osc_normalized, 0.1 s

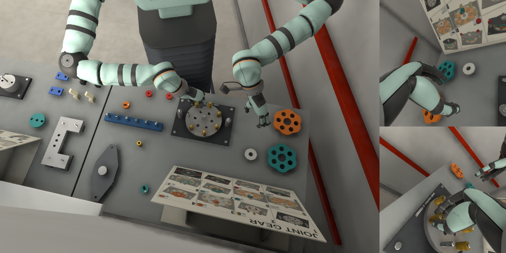R 425 25 50, 2 1 -100, 34 94 2, 8, tips 13 29 104, 20 49 105, 5 49 105. L 539 204 120, 0 0 -100, -87 -50 0, 51, tips 13 -7 105, 20 -71 106, 5 -71 105. Base. Camera 851 -31 924, -36 2 -93, 14 99 -3

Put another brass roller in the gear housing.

[0.001, 0.000, -0.009, 0.000, 0.000, 0.000, 0.85, 0.000, -0.019, 0.006, 0.003, 0.013, 0.003, 0.000, 0.013, 0.003, 0.000, 0.000, 0.000, 0.000, 0.000, 0.000, -0.26, 0.000, 0.000, 0.000, 0.000, 0.000, 0.000, 0.000, 0.000, 0.000, 0.000, 0.000, 0.000]
